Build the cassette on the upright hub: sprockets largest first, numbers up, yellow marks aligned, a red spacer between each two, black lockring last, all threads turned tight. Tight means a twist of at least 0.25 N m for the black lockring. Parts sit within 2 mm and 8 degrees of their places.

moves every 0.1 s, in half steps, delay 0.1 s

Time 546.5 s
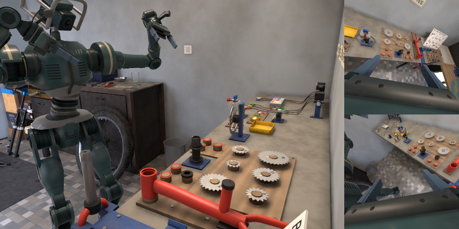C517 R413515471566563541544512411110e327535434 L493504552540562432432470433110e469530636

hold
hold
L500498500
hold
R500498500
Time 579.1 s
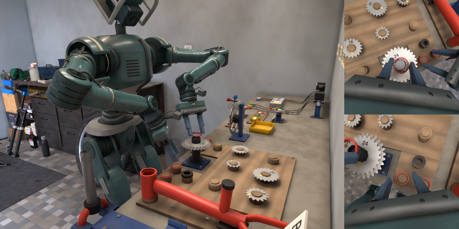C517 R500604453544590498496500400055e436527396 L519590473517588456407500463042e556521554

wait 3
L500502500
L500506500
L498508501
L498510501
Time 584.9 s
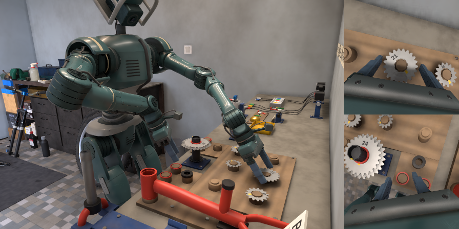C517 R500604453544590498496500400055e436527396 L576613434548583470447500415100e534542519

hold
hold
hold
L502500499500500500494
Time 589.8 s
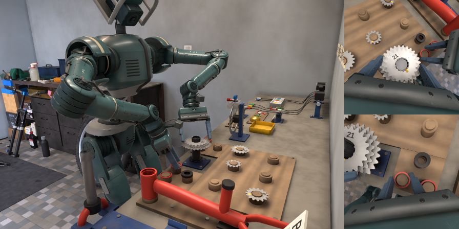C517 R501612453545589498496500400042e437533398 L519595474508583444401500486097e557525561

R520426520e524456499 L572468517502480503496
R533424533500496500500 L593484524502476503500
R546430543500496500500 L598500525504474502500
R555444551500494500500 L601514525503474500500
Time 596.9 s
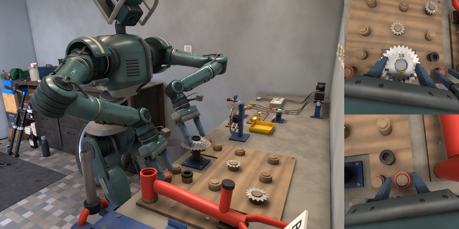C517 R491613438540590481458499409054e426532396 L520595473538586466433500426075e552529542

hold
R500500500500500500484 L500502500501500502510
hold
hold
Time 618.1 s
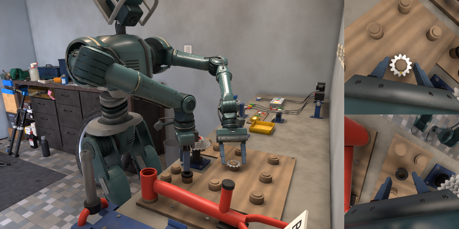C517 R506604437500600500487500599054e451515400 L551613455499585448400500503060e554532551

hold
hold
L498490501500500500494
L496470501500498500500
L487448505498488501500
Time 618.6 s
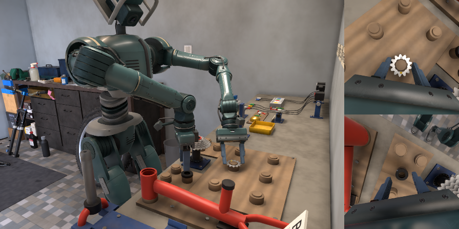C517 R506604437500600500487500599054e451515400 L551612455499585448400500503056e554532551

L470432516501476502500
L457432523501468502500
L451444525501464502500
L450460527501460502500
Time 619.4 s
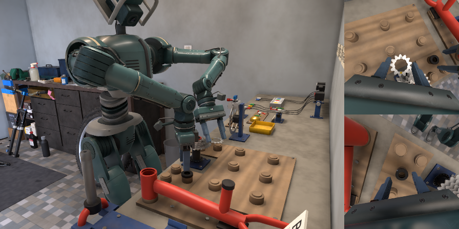C517 R506604437500600500487500599054e451515400 L535592464521585452408500461056e556523555

L450486527501462502500e491508466
L453494527500464500500e489512463
L459498525500466500500e488512461
L466502519500472500500
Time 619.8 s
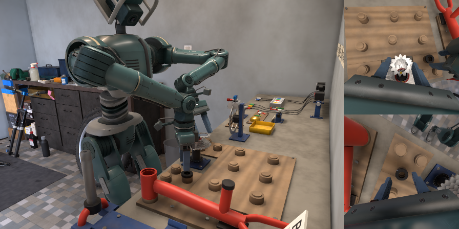C517 R506604437500600500487500599054e451515401 L525588470533585459423500437056e554524548

L477510513501482502500
L488510507501490502500
hold
L497502500
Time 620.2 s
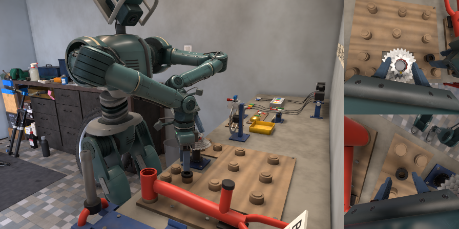C517 R506604437500600500487500599054e451515400 L520590473539585465433500426056e552527543

hold
hold
hold
R506512501 L501504502
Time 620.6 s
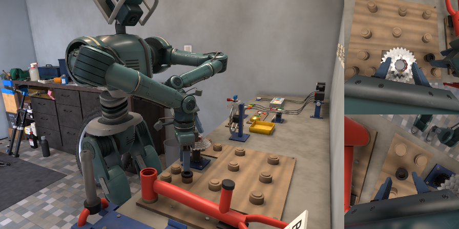C517 R506604437500600500487500599054e451515400 L520590473539585465433500426056e552527543

R508524501 L502506503
R510534500502498499500 L501508502
R507534499 L500510500
R503528500 L497510500
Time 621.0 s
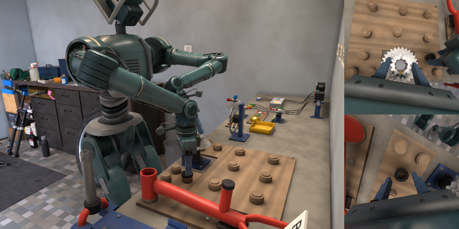C517 R508610437500600500486500599054e453517401 L520591473539585465433500426056e552528543

R501520502 L498510501
hold
R500504500
hold
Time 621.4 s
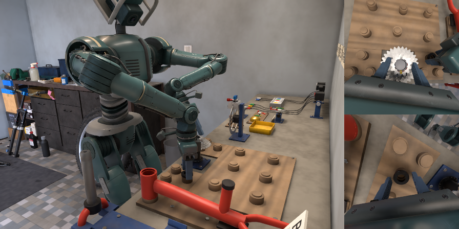C517 R508613437500600500486500599054e454520402 L520592473539585465433500426056e552529543

hold
hold
R502500499500500500472 L500504500500500500510
hold
R500500500
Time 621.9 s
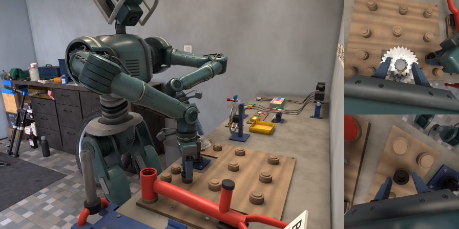C517 R508613437500600500486500599051e454520402 L520592473539585464433500426061e552529543

hold
hold
hold
R501490502 L504492505
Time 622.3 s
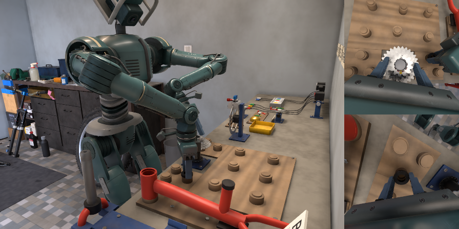C517 R508613437500600500486500599039e454520402 L520593473539585465433500426065e552529543

R501474504 L507476509
R503454513500494500500 L519464528501504502500
R509434528500486500500 L536464556501510502500
R516426546498478501500e523458513 L551472575502514503503e526464611
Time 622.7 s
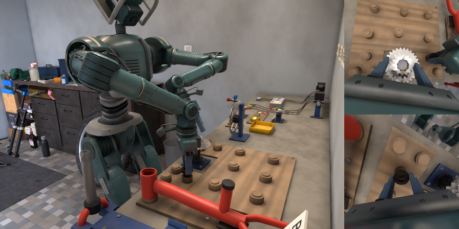C517 R509608438500600501484500599039e453517402 L522589476538585465432500426066e554526547

R518428562498472501500e533460520 L557486585502516503500e516464627
R520440571500468500500e540466525 L558498587504516502500
R521450572500466500500 L558506587504514502500
R522458574500466500500 L554514582504512502500
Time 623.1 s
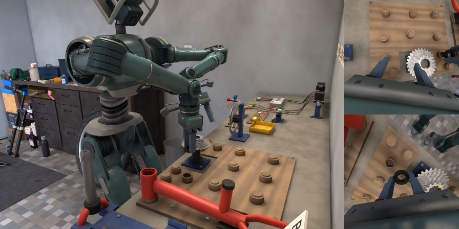C517 R512593451500600500466500594039e460510405 L533585493533587463425500434069e557519573

R524464576501466502500 L547520573502512503500
R523474571500468500500 L536524556503510500500e478496578
R519484564500472500500 L523522533503506500500e486496541
R514494547502478499500 L512516516e494502518
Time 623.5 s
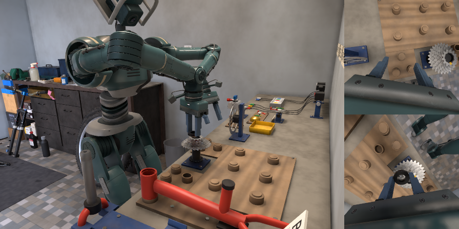C517 R517586466500600500444500583039e470506413 L542589508528588462419500441069e553519596

R509506528502486499500
R505508513500492500500
R502504506
R500502503
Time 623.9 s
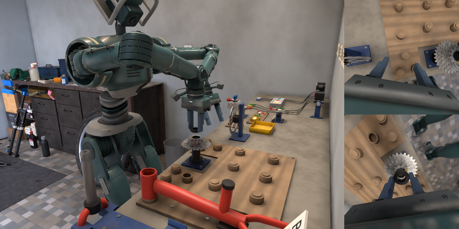C517 R520586473500600500434500575039e475507418 L544591510527588462419500442069e552519599

hold
hold
hold
R503508498
R505514496
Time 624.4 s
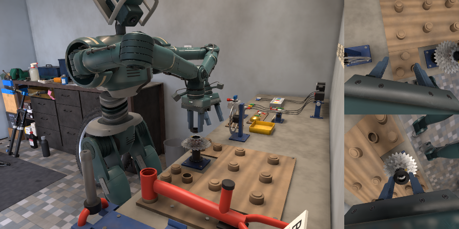C517 R520586474500600500434500575039e476507418 L544591510527588462419500442069e552519599

R503518498
R502518499
R500514500
R500510500
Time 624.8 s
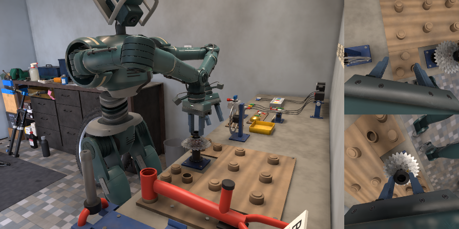C517 R520590473500600500434500575039e476509418 L544591510527588462419500442069e552519599

R500508500
R500508500
R500508500
hold
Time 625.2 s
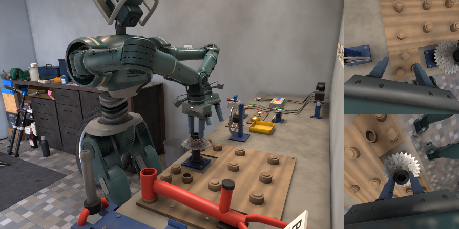C517 R520592473500600500434500575039e476510418 L544591510527588462419500442069e552519599

hold
R500504500500544500500e501496502
R500504500500586500500
R500502500501604502500
R500502500501608502500
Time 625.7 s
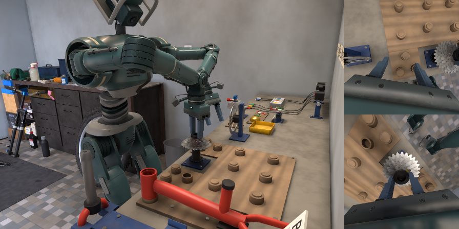C517 R521592473500600500459500591039e477510419 L544591510527588462419500442069e552519598

R500502500501608502500e502496503
R498502501501608502500 L500500500
R500502503500606500500
R500502503500606500500
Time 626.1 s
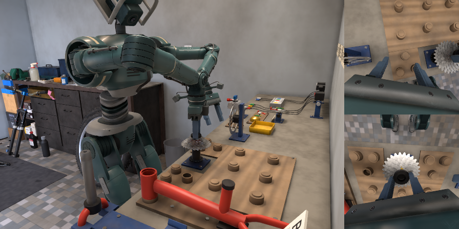C517 R521592473500600500535500594039e476509419 L544591510527588462419500442069e552518598

R500502503501606502500
R501502504501608502500e504496505
R501502504501606502500
R501502504500604500500
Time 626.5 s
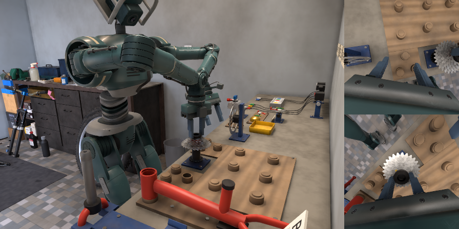C517 R520592472500600500591500541039e476508419 L544591510527588462419500442069e552519598

R502502506501606502500
R504502505501606502500e505494506
R504502505501606502500
R504500505500608500500
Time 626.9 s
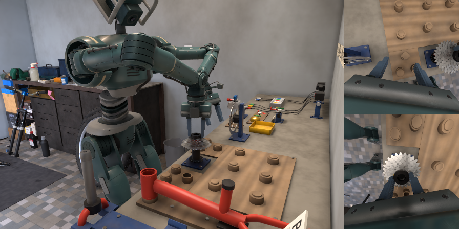C517 R520592472500600500594500467039e477507419 L544591510527588462419500442069e552518598

R505500503500608500500
R505500503500606500500
R505500503502606499500e502492506
R507500502502606499500
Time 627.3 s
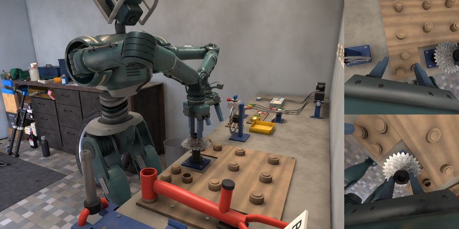C517 R520592473499600500544500410039e477507420 L544591510527588462419500442069e552518598

R507500502499608498500
R507500502499606498500
R506500501499608498500
R506500501500608500500
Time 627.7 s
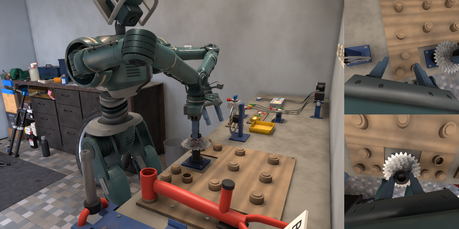C517 R520592473499600500478500403039e477505420 L544591510527588462419500442069e552519599

R506500501500608500500
R506500501498608501500e505486509
R504500499498606501500
R504500499498608501500
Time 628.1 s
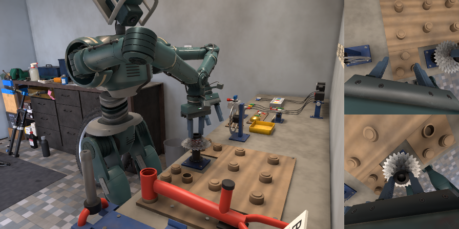C517 R520592473500600501411500455039e478503421 L544591510527588462419500442069e552519599

R504500499498606501500
R503500498498600501500
R503500498498564501500
R502500499498524501500
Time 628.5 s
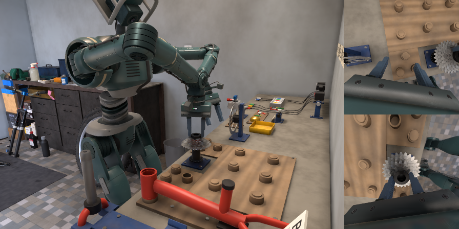C517 R520592473500600501404500529039e478501422 L544591510527588462419500442069e552519599

hold
R502500499500500500500
R502500499500500500510
R502500499500500500508
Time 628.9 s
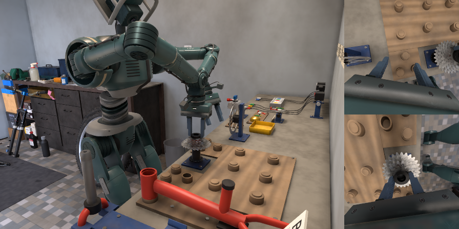C517 R520592473500600500408500539039e478501422 L544591510527588462419500442069e552519599

hold
hold
R500500500500492500500
R500500500500454500500
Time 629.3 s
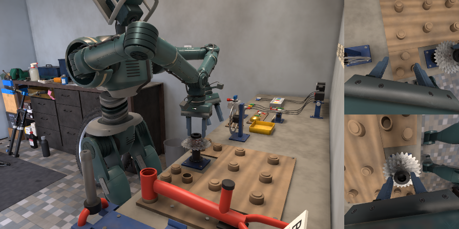C517 R521592473500600500408500539047e478501422 L544591510527588462419500442069e552519598

R498500501500414500500
R498500501502392499500
R500500500502388499500e499508496
R502500499500388497500
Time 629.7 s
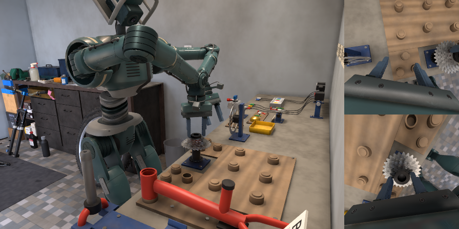C517 R520592473500600501402500478047e478503421 L544591510527588462419500442069e552519599

R500500500499386498500
R500500500500388500500
R500500500502386499500e499504498
R500500500502386499500
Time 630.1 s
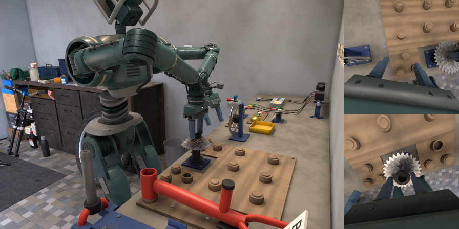C517 R521592473500600500449500414047e478505421 L544591510527588462419500442069e552519598

R500500500500386500500
R500500500500386500500
R500500500502388499500
R500500500502388499500e498502497
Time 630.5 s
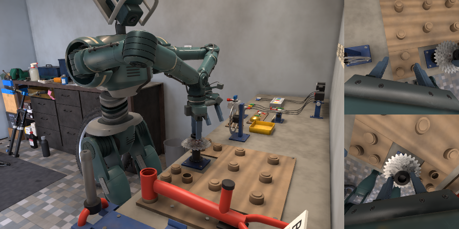C517 R520592473499600500529500404047e477506420 L544591510527588462419500442069e552519598

R500500500500386497500
R500500500500388497500
R500500500502388499500
R502500499500388500500e501500502
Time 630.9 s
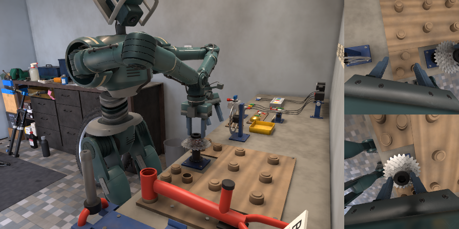C517 R520592473500600500590500457047e477507419 L544591510527588462419500442069e552519598

R500500500500388500500
R500500500500388500500
R500500500502386499500
R500500500502386499500
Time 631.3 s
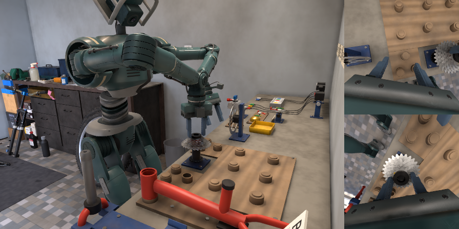C517 R520592473500600500593500536047e477508419 L544591510527588462419500442069e552519598

R500500500502386499500e500500500
R500500500499388498500
R500500500499386498500
R500500500500386500500
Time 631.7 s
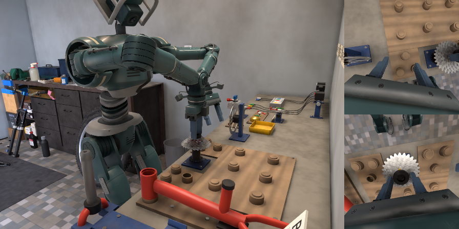C517 R521592473500600500537500593047e477509419 L544591510527588462419500442069e552519598

R502500499502388499500
R500500500502388499500e500500500
R498500501500396500500
R500500500500434500500
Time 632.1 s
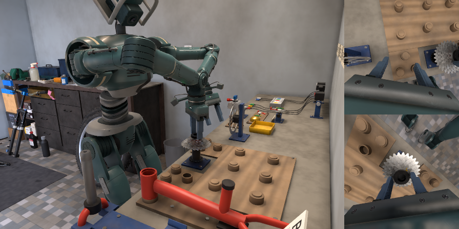C517 R521592473500600501457500590047e476510418 L544591510527588462419500442069e552519598

R500500500500474500500
hold
R500500500500500500478
hold
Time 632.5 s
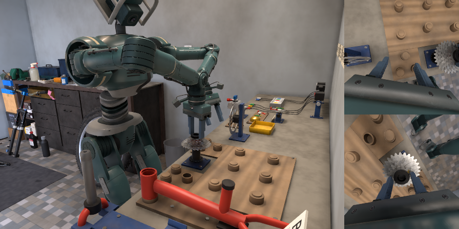C517 R520592473500600500440500580046e476510418 L544591510527588462419500442069e552519598

hold
hold
R502500499500508500500
R500500500500546500500
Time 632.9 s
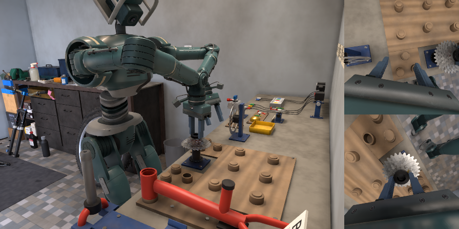C517 R520592473500600500440499580039e476510418 L544591510527588462419500442069e552519598

R500500500500588500500
R500500500498610501500
R500500500498612501500e502494503
R501500502498612501500
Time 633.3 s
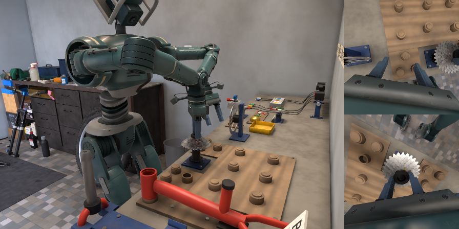C517 R520592473500600500498500600039e476510418 L544591510527588462419500442069e552519598

R501500502498614501500
R500500503498614501500
R500500503500612500500e501490504
R500500503500612500500
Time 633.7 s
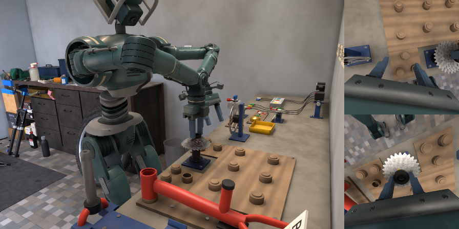C517 R520592473500600500572500569039e476509418 L544591510527588462419500442069e552519598

R501500504500612500500
R501500504501612502500
R501500504501614502500
R504500505501614502500
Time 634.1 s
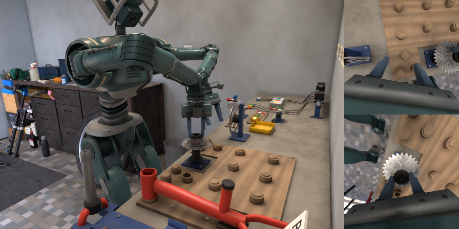C517 R520592473500600500600500495039e476508419 L544591510527588462419500442069e552519599

R504500505501614502500
R504500505500612500500e506490508
R504500505500614500500
R505500503500614500500
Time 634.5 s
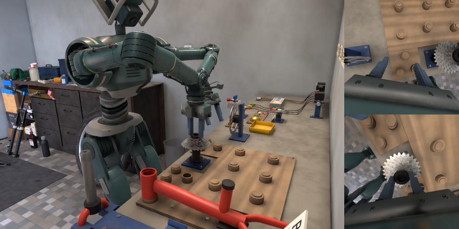C517 R520592473500600500564500423039e477507419 L544591510527588462419500442069e552519599

R505500503500612500500
R505500503500614500500
R505500503500614500500
R504500502500614500500e502486506
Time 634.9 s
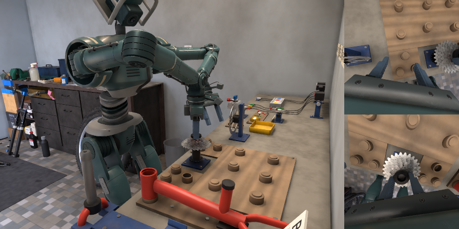C517 R520592473499600500487500401039e477506420 L544591510527588462419500442069e552519598

R506502501499614498500
R506502501499612498500
R504502499500614500500
R504502499498614501500
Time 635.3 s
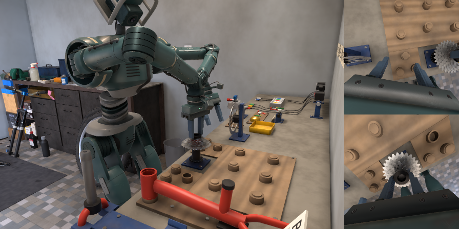C517 R520592473500600501418500442039e477504421 L544591510527588462419500442069e552519598

R503502500498612501500
R503502500498614501500
R502500499498606501500
R502500499498566501500
